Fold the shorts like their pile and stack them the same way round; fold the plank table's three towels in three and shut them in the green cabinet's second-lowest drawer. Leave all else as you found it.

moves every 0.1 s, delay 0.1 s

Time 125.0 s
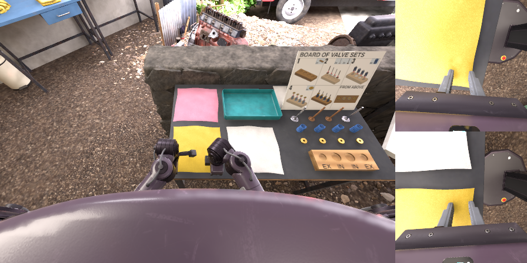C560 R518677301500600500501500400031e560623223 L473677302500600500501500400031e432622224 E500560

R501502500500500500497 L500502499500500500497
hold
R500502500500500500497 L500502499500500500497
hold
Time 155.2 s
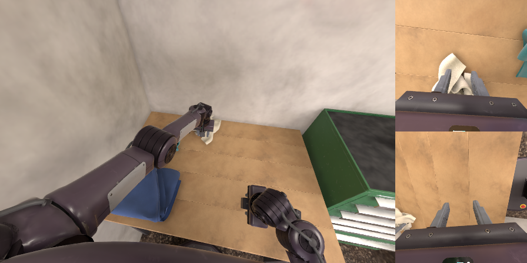C549 R545651292504595529486530406050e566619192 L506671391503599516401500515041e471581306 E509549

R499502499e496505502 L498500497
R499502499e497505502 L499500497
R499502499e498504502 L499500497
R500503499e498505502 L499502497
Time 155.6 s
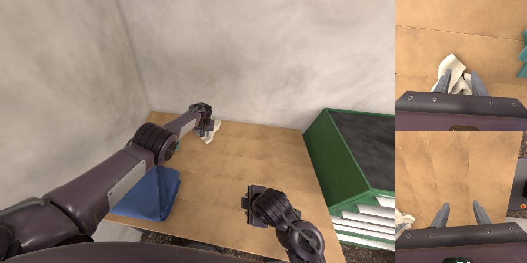C549 R545651292504595529486530406050e566619192 L506671391503599516401500515041e472579307 E509549

R500503499e498505502 L498502497
R499503499e497505502 L498503496
R499503499e498505502 L498501498
R499504499e498506502 L498503497
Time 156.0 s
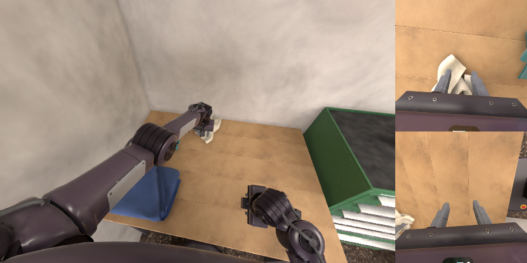C549 R545651292504595529486530406050e566619192 L506671391503599516401500515041e471579307 E509549

R499504499e498506502 L498502498
R499504499e498506502 L499503497
R499505499e498507502 L499503497
R500505499e497507502 L499503496
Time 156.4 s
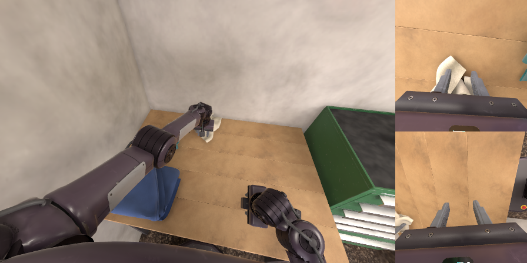C549 R545651292504595529486530406050e566619192 L506671392503599516401500515041e471581306 E509549

R500504499e497506502 L498503497500500500500
R499504499e498506502 L498503497
R499505499e498506502 L499504496
R499505499e498506502 L498503498
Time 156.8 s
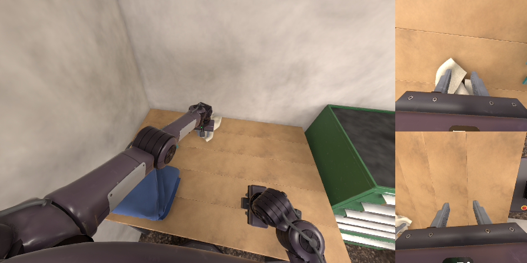C549 R545651292504595529486530406050e566619192 L506671391502599516401500515041e471581306 E509549

R499504499e498506502 L499503497
R499503499e498506502 L498502497
R499503499e498505502 L498502497
R499503499e498505502 L498502497
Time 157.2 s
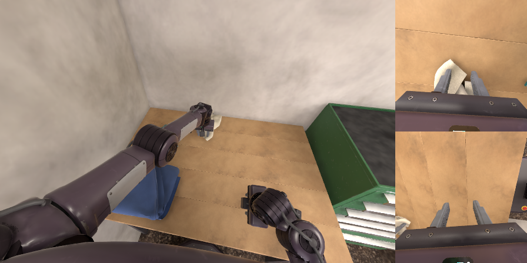C549 R545651292504595529486530406050e566619192 L506671391503599516401500515041e472580306 E509549

R500503499e498505502 L498502497
R500503499e498504502 L498500498
R499503499e498504502 L498501497
R499502499e498504502
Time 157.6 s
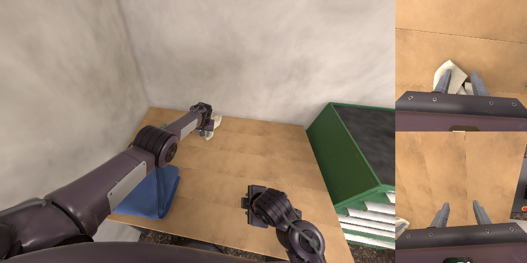C549 R546651292504595529486530406050e566619192 L506671392503599516401500515041e472580306 E509549

R499501499e498503502 L499500497e498503500
R499501499 L499499497
hold
hold
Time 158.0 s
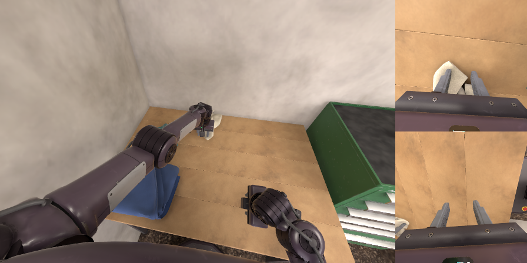C549 R545651292504595529486530406050e566619192 L506671391502599516401500515041e472581306 E509549

hold
L498499502503500499500e492513498
L498500502505500499500e485524495
L498501499506500499500
L499500500506500499500
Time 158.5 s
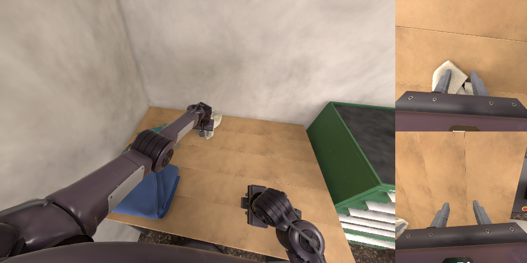C549 R545651292504595529486530406050e565619192 L506671393503598520401500515041e468586305 E509549

L500501500506501499500
L500500502506501499500
L500501500503500499500
hold
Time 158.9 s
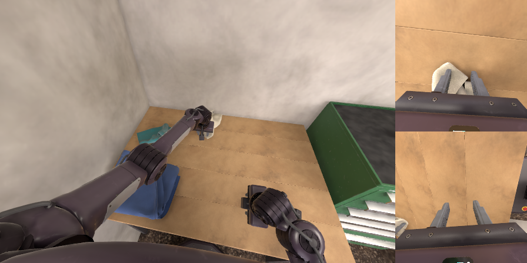C548 R545651292504595529486530406050e566619192 L506672394504596528401500516041e463595301 E509549

hold
hold
L499500499
hold
L499501499
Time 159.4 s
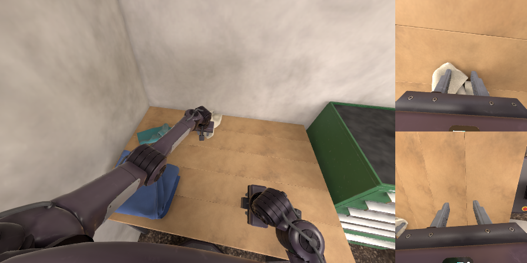C548 R545651292504595529486530406050e566619193 L507672394505596529401500516041e463595301 E509549

hold
L499501499
hold
L499502499
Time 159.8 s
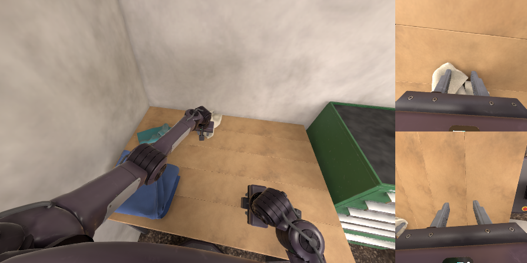C548 R545651292504595530486530406050e566619193 L507672394505596529401500516041e464595302 E509549

hold
L499502498
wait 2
L499503498
hold
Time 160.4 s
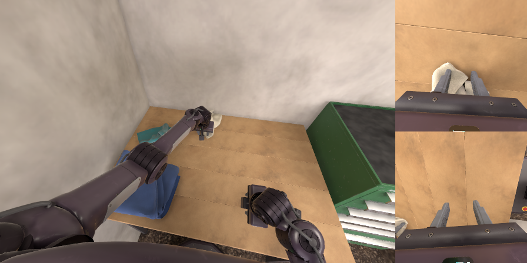C548 R546651292504595530486530406050e566619193 L507672395505596529401501516041e464594302 E509549

hold
L499503498500500501497
hold
hold
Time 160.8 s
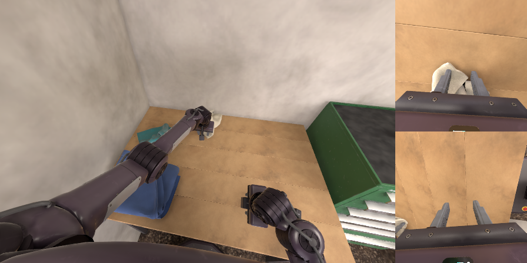C548 R546651292504595530486530406050e566619193 L507672395505596529401500516041e465593302 E509549

hold
L498503498500500500497
hold
L497502498500500501497
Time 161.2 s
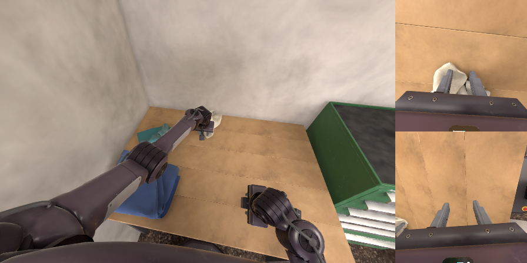C548 R545651292504595530486530406050e565619193 L507672395506595529401501516035e465593302 E509549

L497503498
L497503497500499501497
L497503497
L497503497500500501497
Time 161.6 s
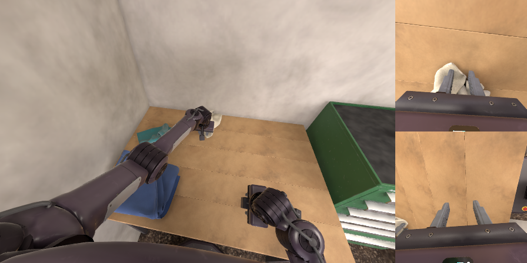C548 R545651292504595530486530406050e565619193 L507672395505595529401501515030e464594302 E509549

L497504497
L497504497500500501497
hold
L496504497499500501497
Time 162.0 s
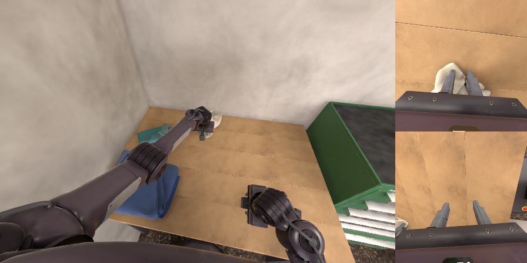C548 R545651292504595530486530406050e565619193 L507672395505595530401501516025e464594302 E509549

hold
L497504497499500501497
hold
L496504497500500501497
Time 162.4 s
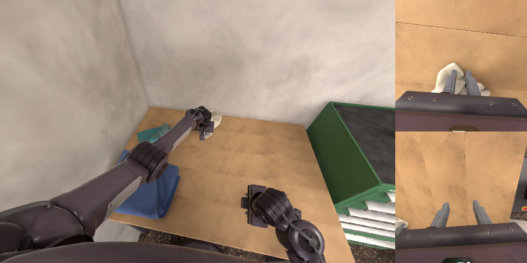C548 R545651292504595530486530406050e565619193 L507672395505595529401501516019e465593302 E509549

hold
L496504497500500501497
hold
L496504497499500501497
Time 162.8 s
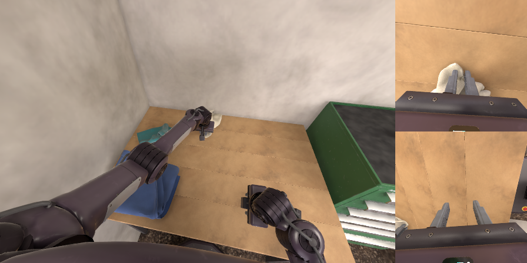C548 R545651292504595530486530406050e565619193 L507672395505595530401501516014e464594302 E509549

hold
L497505497500500501497
hold
L496504497499499500497
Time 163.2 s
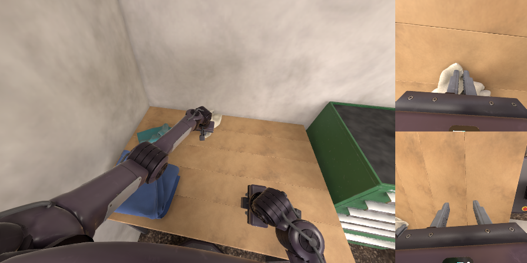C548 R545651292504595530486530406050e565619193 L507672395505595530401500516009e465593302 E509549

hold
hold
L497504497500500501500
hold
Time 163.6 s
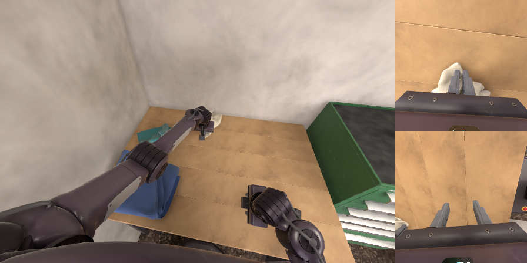C548 R545651292504595530486530406050e565619193 L507672395506595530401501516006e465593302 E509549

hold
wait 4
Le502494503
Le502489506
Le502486508
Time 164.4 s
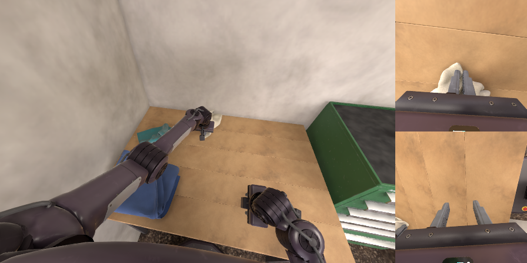C548 R545651292504595530486530406050e566619193 L507672395505595530401501516006e465593302 E509549

Le503486508
L497500497
L497495497500500500490
L497489497502500500500e487508499
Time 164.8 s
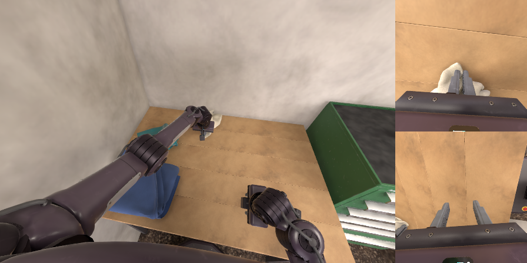C548 R545651292504595529486530406050e565619193 L507672395505595530401500516006e464589305 E509549

L498482496503500500500e486509498
L499478496503500500500e487509497
L501476496503500499500
L502473496503500499500
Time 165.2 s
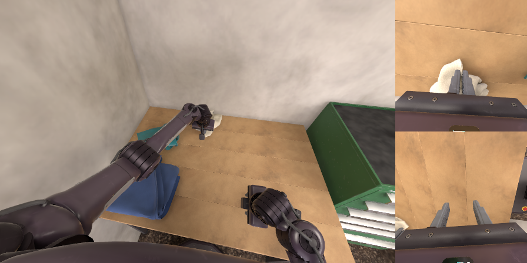C549 R546651292504595529486530406050e566619192 L507666394505594533401500516005e458594303 E509549

L501470495504500500500
L502468495505500500500
L502468494504500499500
L503467493505502498500
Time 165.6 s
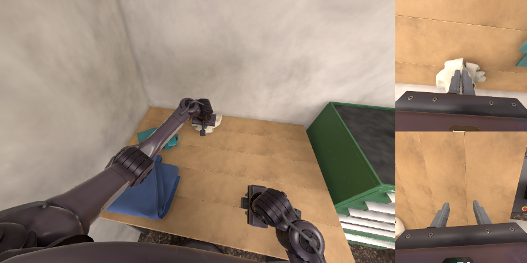C549 R545651292504595529486530405050e566619192 L508653392505592539401499516005e453599301 E509549

L504467493506504498500
L505467492507504498500
L506467491508505498500
L507467489508506498500
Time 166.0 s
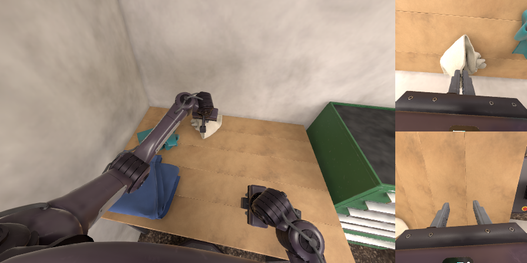C549 R546651292504595529486530405050e566619192 L510638389510588547402500520005e450602298 E509549

L507467489507506497500
L508468488507506497500
L509468487508506498500e498502498
L510468486508507498500e499502498
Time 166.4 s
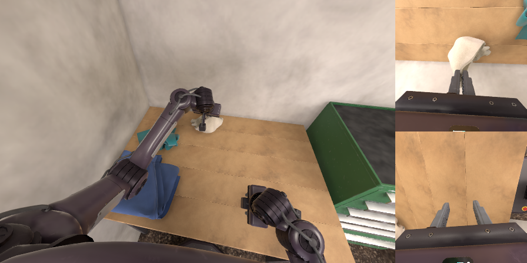C549 R546651292504595529486530406050e566619192 L513624385518581556404501529005e449606295 E509549

L510468486507507497500e502503497
L510469485507506497500
L510469484508506497500
L511470484507506497500
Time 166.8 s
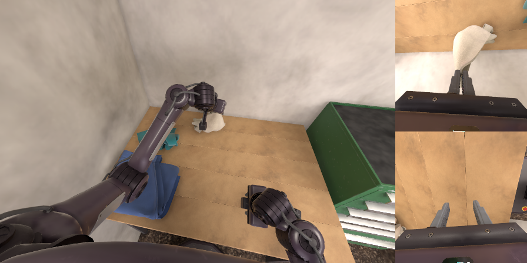C548 R545651292504595529486530406050e566619192 L518610379526573563407501538005e449607293 E509549

L511470484507507497500
L511470484507507497500
L512471484506507496500
L513472483505508496500
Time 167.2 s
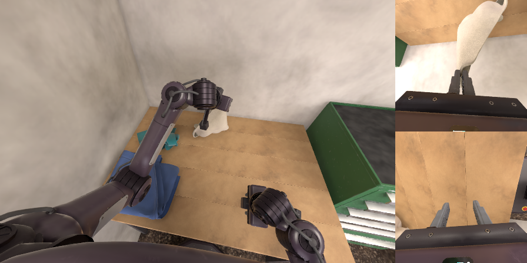C548 R545651292504595529486530406050e566619193 L523597372536564568412500547005e452609291 E509549

L513472482505508496500e517499497
L514472481505508496500e517498498
L514472481505508496500
L514472481505508495500
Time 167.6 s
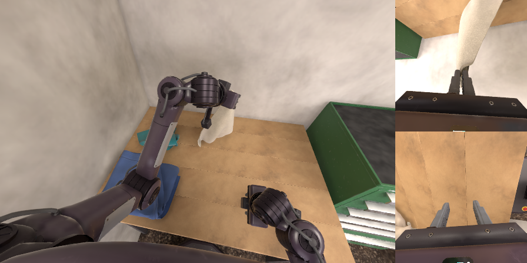C548 R545651292504595529486530405050e566619193 L529585365547557567418501557005e459609290 E509549

L515473480505508495500e521499493
L515474479505507496500e517496496
L514475480505507496500e509493503
L513477481505507496500e502492508
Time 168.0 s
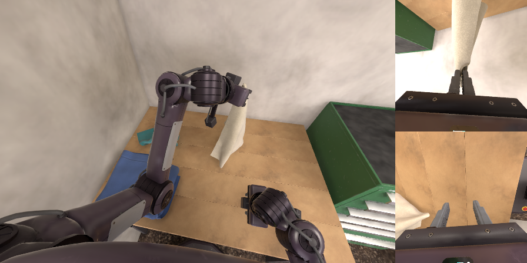C548 R545651292504595529486530406050e566619193 L536573356558548566425502566005e469608287 E509549

L512480483504506497500e497493511
L510483485503505497500e493492512
L509485486503505497500e491492512
L507488488503504498500e490494510
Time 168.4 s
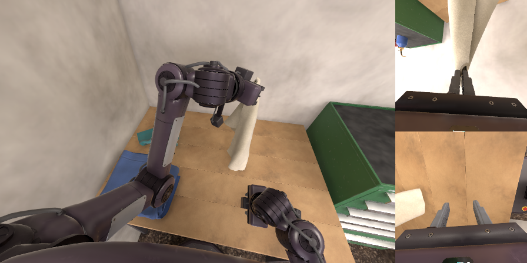C548 R545651292504595529486530406050e566619193 L542565349566541563431501572005e468605291 E509549

L505490490502504499500e493495508
L503493493501503499500e496496505
L501497497
hold
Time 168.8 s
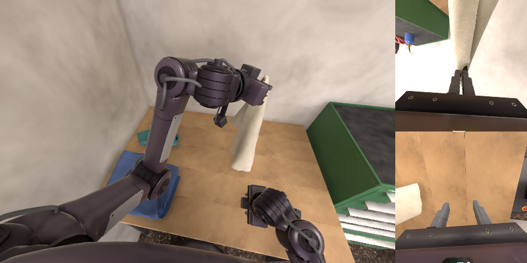C548 R545651292504595529486530406050e566619193 L545561346570538561434500576005e466602294 E509549

hold
hold
hold
hold
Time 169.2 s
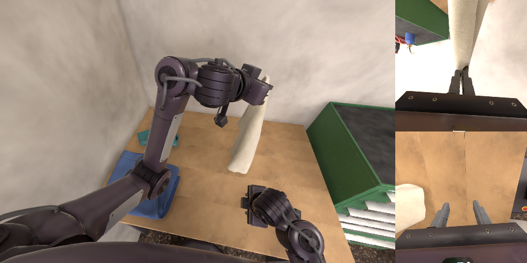C548 R545651292504595529486530406050e566619193 L545561346570538561435500576005e466602294 E509549

L498498497
hold
hold
L499499499
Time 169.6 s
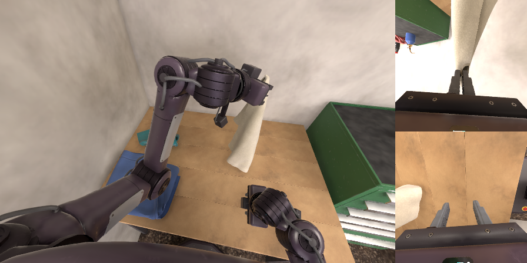C548 R545651292504595529486530406050e566619193 L545560345570537561435500576005e466602294 E509549

hold
hold
hold
hold
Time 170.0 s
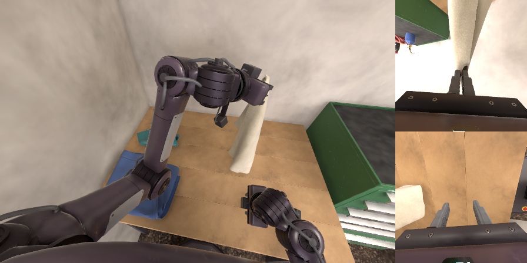C548 R545651292504595529486530406050e566619193 L545561345570538561435500576005e466602294 E509549

hold
hold
hold
hold
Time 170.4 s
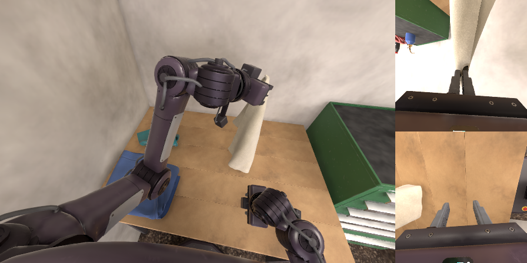C548 R545651292504595529486530406050e566619193 L545561345570538561435500576005e466602294 E509549

hold
hold
hold
hold
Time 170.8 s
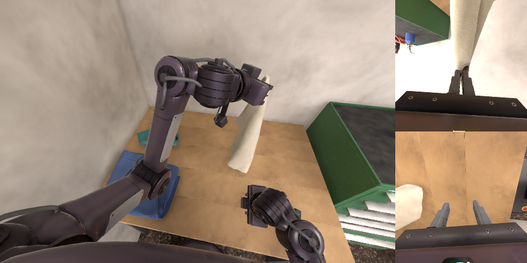C548 R545651292504595529486530406050e566619193 L545561345570538561435500576005e466602294 E509549

hold
hold
hold
hold
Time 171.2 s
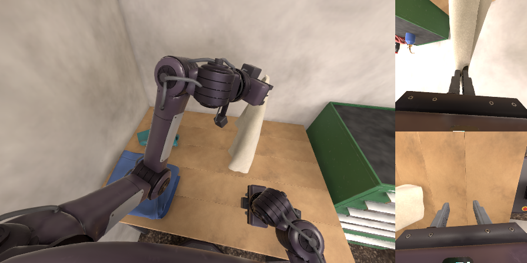C548 R545651292504595529486530406050e566619193 L545561345570538561435500576005e466602294 E509549

hold
hold
hold
hold
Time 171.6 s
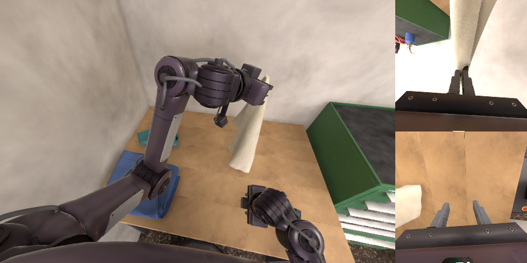C548 R545651292504595529486530406050e566619193 L545561345570538561435500576005e466602294 E509549

hold
hold
hold
hold
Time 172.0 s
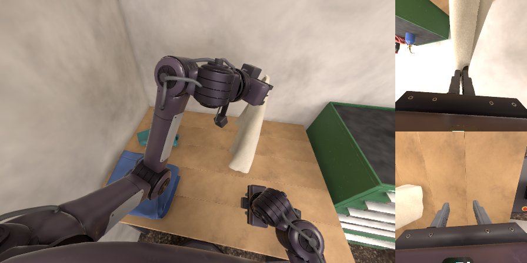C548 R545651292504595529486530406050e566619193 L545561345570538561435500576005e466602294 E509549

hold
hold
hold
hold
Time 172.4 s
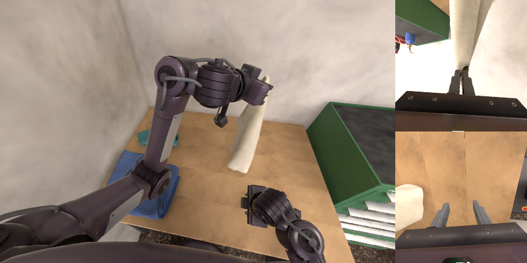C548 R545651292504595529486530406050e566619193 L545561345570538561435500576005e466602294 E509549

hold
hold
hold
hold
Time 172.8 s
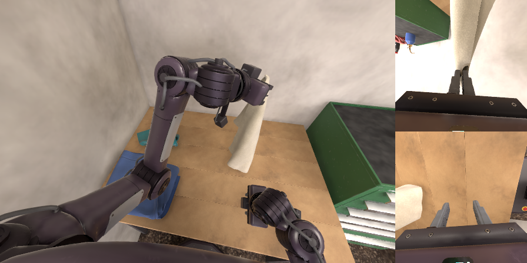C548 R545651292504595529486530406050e566619193 L545561345570538561435500576005e466602294 E509549

hold
hold
hold
hold
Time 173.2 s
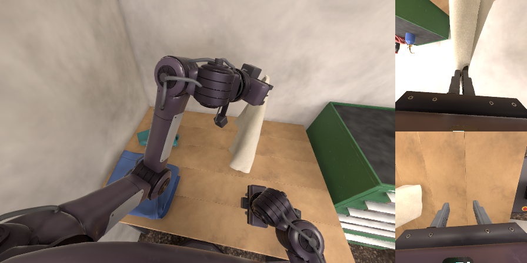C548 R545651292504595529486530406050e566619193 L545561345570538561435500576005e466602294 E509549

hold
hold
hold
hold
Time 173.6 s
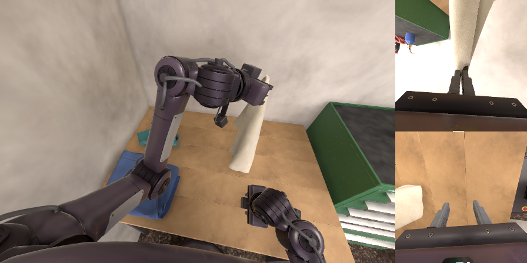C548 R545651292504595529486530406050e566619193 L545561345570538561435500576005e466602294 E509549

hold
hold
hold
hold
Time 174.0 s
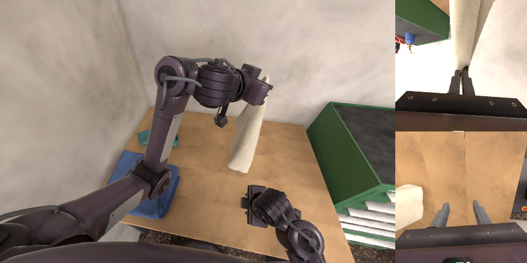C548 R545651292504595529486530406050e566619193 L545561345570538561435500576005e466602294 E509549

hold
hold
hold
hold
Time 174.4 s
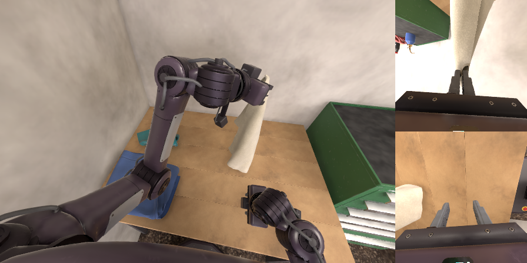C548 R545651292504595529486530406050e566619193 L545561345570538561435500576005e466602294 E509549

hold
hold
hold
hold
